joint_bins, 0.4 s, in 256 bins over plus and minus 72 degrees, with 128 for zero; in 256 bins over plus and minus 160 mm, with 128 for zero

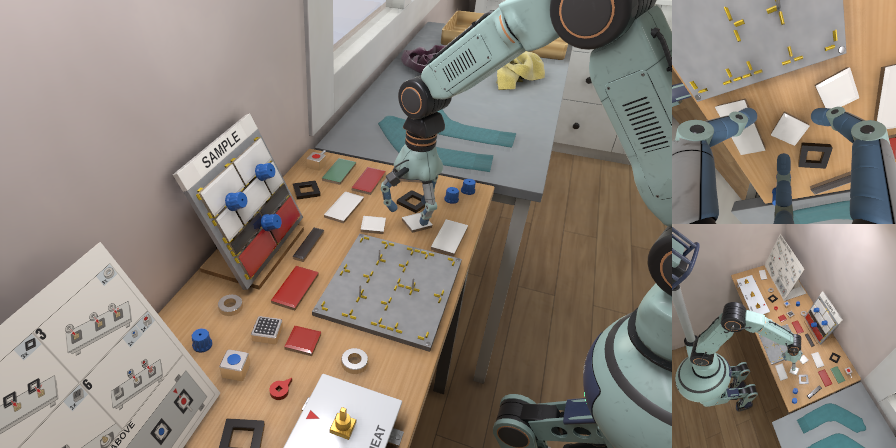R joints 22 21 104 6 45 21, 424 -179 68, 0 1 -100, 68 -73 -1, 69, tips 0 -43 146, 37 22 145, -37 21 145. Torso joints 172. Base. Camera 213 735 732, 31 -73 -61, -92 -39 -1

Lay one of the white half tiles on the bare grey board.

134 132 125 129 128 120 125 128 128 128 128 128 128 128 128 128 128 128 128 128
